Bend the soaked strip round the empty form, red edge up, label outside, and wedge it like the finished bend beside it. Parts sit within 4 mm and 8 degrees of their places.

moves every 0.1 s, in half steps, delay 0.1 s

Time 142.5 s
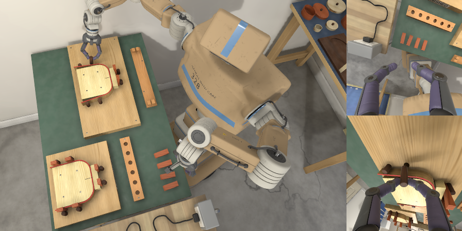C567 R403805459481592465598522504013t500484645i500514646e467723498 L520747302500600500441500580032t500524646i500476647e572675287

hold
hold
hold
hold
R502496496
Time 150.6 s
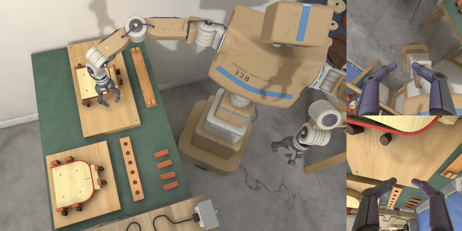C567 R436803391517594470585501553033t500475646i500524646e471720438 L618747315500600500408500540032t500524646i500476647e671675328

R516500473498490510500
R531504441499478520500
R550508417499468533500
R564508405499462538500
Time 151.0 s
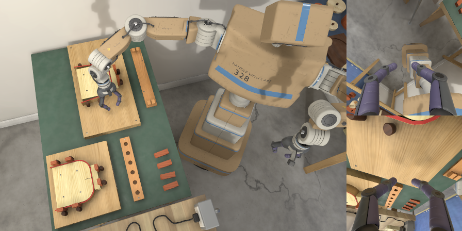C567 R440804383511595471578510562033t500475646i500524646e471719439 L618747315500600500408500540032t500524646i500476647e671675328

R578506401500456543500
R589506405503454543500
R597506411505454543500
R604506418508456540500e519490402
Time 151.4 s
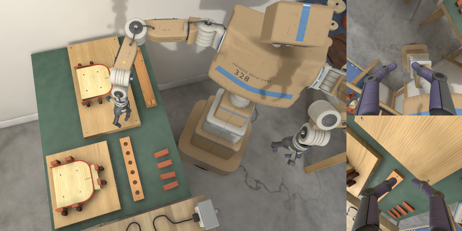C567 R454806364493596473552527581033t500475646i500524646e471719433 L618747315500600500408500540032t500524646i500476647e671675328

R606508427511456541500e533486382
R610508434514456541500
R615510443516458539500
R617514449518458540500
